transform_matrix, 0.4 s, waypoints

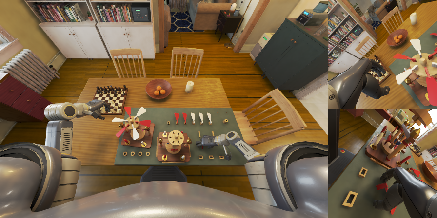R 294 -296 32, 0 0 -100, 19 98 0, 62, tips 15 8 124, 24 85 125, 6 85 125, -10 40 66, -22 39 60. L 414 340 318, 0 0 -100, -98 18 0, 36, tips 15 -21 125, 24 -72 126, 6 -72 125, -10 -40 66, -21 -39 60. Base. Head 0 58. Camera 101 0 872, 53 0 -85, 0 -100 0
right matrix: -0.983 0.186 -0.004 0.294 0.186 0.983 0.000 -0.296 0.004 0.000 -1.000 0.032; gripper: 0.062; thumb: 0.015 0.008 0.124; index: 0.024 0.085 0.125; middle: 0.006 0.085 0.125; ring: -0.010 0.040 0.066; little: -0.022 0.039 0.060
left matrix: -0.179 -0.984 -0.003 0.414 -0.984 0.179 -0.002 0.340 0.002 0.003 -1.000 0.318; gripper: 0.036; thumb: 0.015 -0.021 0.125; index: 0.024 -0.072 0.126; middle: 0.006 -0.072 0.125; ring: -0.010 -0.040 0.066; little: -0.021 -0.039 0.060
base: 0.000 0.000 0.000
head: -0.001 1.012

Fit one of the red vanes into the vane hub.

right matrix: -0.961 0.253 -0.112 0.298 0.262 0.963 -0.067 -0.293 0.091 -0.093 -0.991 0.041; gripper: 0.036; thumb: 0.015 0.022 0.124; index: 0.024 0.072 0.125; middle: 0.006 0.072 0.126; ring: -0.010 0.040 0.065; little: -0.021 0.039 0.059
left matrix: -0.179 -0.984 -0.004 0.414 -0.984 0.179 -0.003 0.340 0.004 0.003 -1.000 0.318; little: -0.022 -0.040 0.059
